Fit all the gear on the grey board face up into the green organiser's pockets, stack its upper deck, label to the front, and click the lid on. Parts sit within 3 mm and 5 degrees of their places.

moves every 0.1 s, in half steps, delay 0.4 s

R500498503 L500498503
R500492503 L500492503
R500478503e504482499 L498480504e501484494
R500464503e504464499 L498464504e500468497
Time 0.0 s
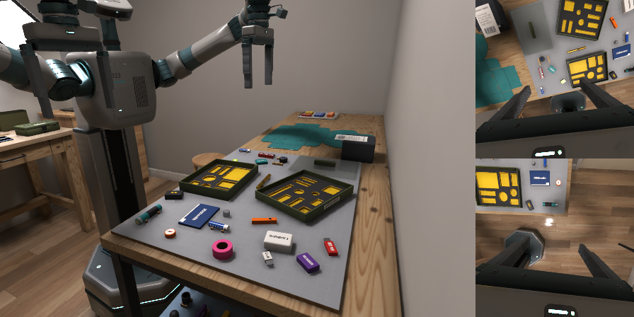C520 R411521401500600500446500416128e329467386 L517516479500600500446500416128e506461562

R498458504e504456499 L498458504e502460496
R498466504e504466499 L498468504e501470494
L500484503
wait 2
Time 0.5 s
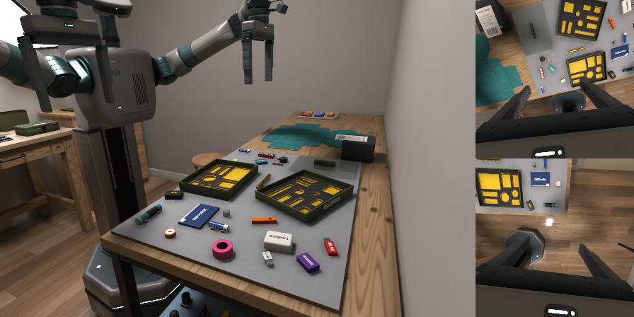C520 R411517401500600500446500416128e329464386 L517512479500600500446500416128e506458562

hold
L498496504
hold
hold
hold
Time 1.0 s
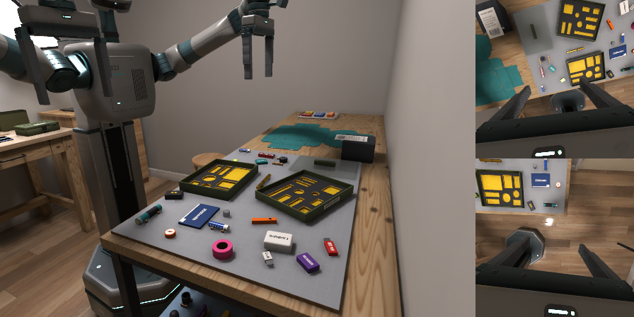C520 R411514401500600500446500416128e329460386 L517509478500600500446500416128e506454562

B501499500
B506494502
B514486505
B523477508
B531469510
B537462512
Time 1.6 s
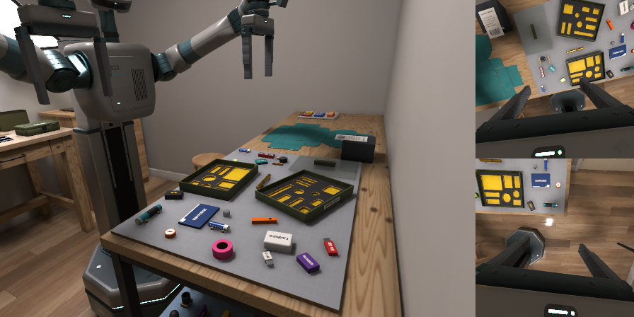C520 R411513401500600500446500416128e329460386 L517509478500600500446500416128e506454562

B541458514
B543456515
B543456514
B542458514
B539461513
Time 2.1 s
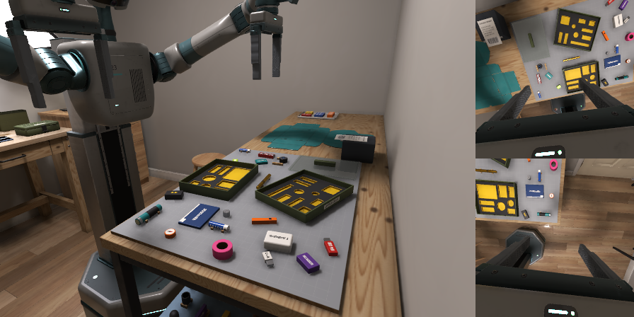C520 R419513387500600500448500414128e338460366 L522509467500600500448500415128e509454547

B534466512
B528472509
B520480506
B511489504
hold
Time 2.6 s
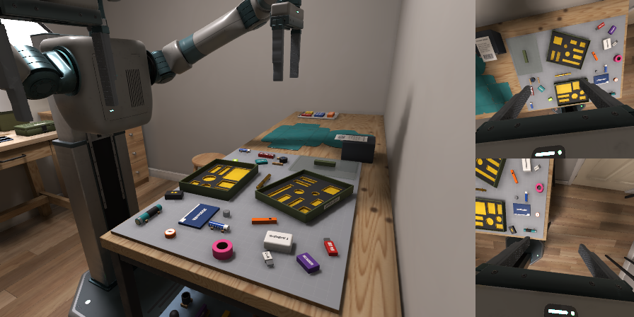C520 R436514354500600500453500412128e355460332 L535509441500600500453500412128e516454524

hold
hold
hold
hold
hold
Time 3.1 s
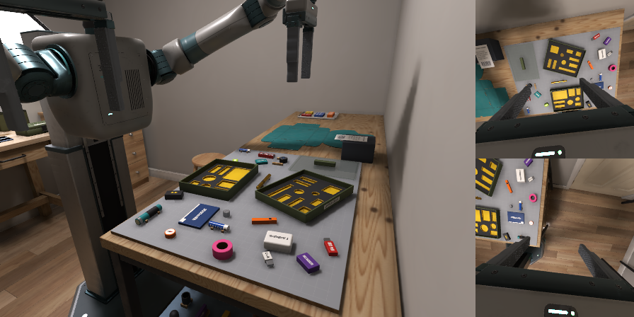C520 R443514343500600500455500410128e362460319 L540509431500600501455500411128e520453515

hold
hold
hold
hold
hold
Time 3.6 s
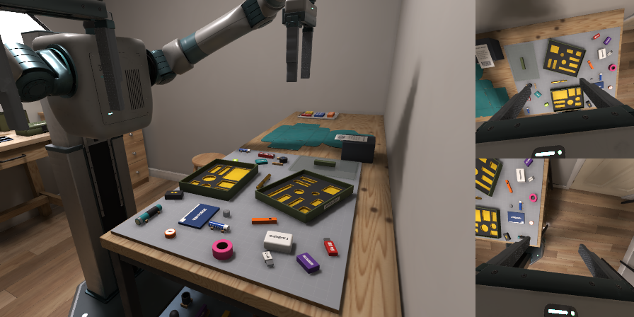C520 R443514343500600500455500411128e362460319 L540509432500600500455500411128e519454514

R509506506500510500460 L494506513500494500460
R521516511500520500460 L489518528500488500460
R541532517500530500460 L482536551500484500460
R558546523500534500462 L476552568500480500460
R572564526500536500500 L470568581498480501467
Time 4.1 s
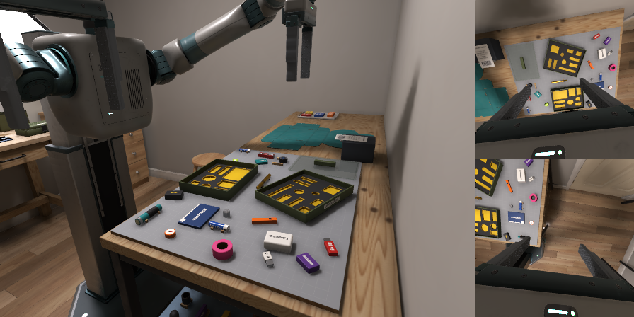C520 R443513344500600500455500411128e362460319 L540509432500600500455500411128e519454514

R577574526499538498500e584492508 L466578586498478501500
R577582526499538498500e587496508 L464586587498478501500
R576584524499538498500e590502509 L465592585501478502500
R573588524499538498500e592512510 L465594582501478502500
R570590523499540498500e591518511 L468598578501478502500
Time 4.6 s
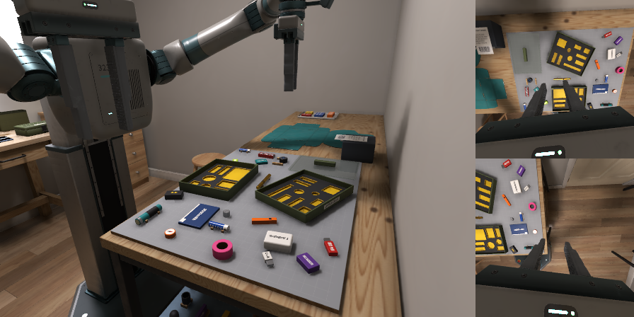C520 R453522347500600500437500422051e372458320 L535518443501600500467500406043e522457527

R567594522499540498500e586526511 L468600575501478502500
R563596523501538497500e584530512 L471602571500480500500e501548560
R559598520501538497500 L471604569500480500500e500550554
R555598518501538497500 L473606563500478500500e501556551
R552596516499538498500 L474604558498478501500e499554540
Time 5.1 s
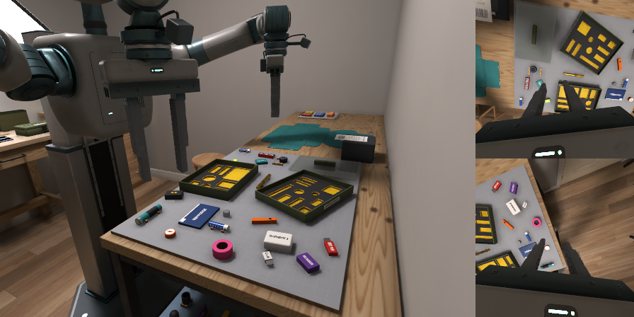C520 R470542353499600500416499445051e392459322 L528540461500600500484500401043e523466546

R546590514499538498500 L477596551498478501500e498554536
R536574513499536498500e552550508 L483578541500480500500e499544526
R524554509499534498500e533554501 L485558530500482500500
R512530504499522498500e514542496 L490532515500488500500
R503512501e505522497
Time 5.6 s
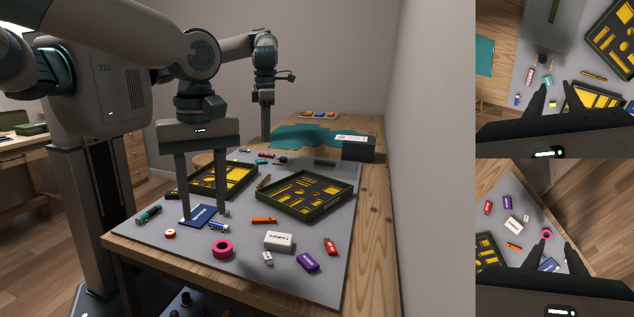C520 R484565357499600500404499473051e411467326 L522564476500600500501500400043e523478559

R500500500501502497500e502508499
hold
hold
L498498501
hold
